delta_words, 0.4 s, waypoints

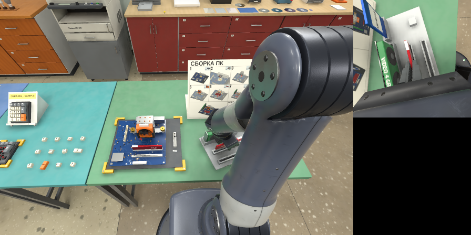R 231 613 345, 43 89 17, 36 1 -93, 6. Base. Head 0 52. Camera 688, 0 79 62, 100 0 0

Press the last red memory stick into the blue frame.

R left 10 up 78 near 1 tipnear 2 ccw 4 tipleft 1 close 6 B500500500
